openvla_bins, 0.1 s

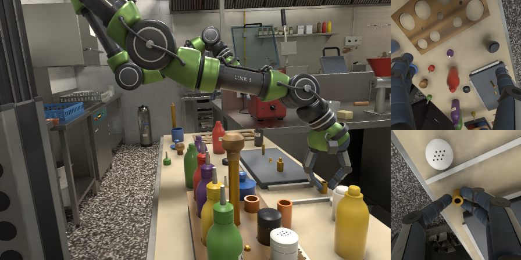R 317 129 675, 5 97 23, -97 0 23, 12, tips 0 -15 146, 12 15 147, -12 14 147. L 135 -131 1090, 5 97 23, 88 6 -47, 126, tips 0 75 145, 12 -74 147, -12 -74 147. Base. Camera 1238, -5 -97 -23

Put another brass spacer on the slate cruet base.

128 127 127 128 128 128 0 128 130 126 128 126 127 128 125 127 128 128 128 128 128 128 255 128 128 128 128 128 128 128 128 128 128 128 128
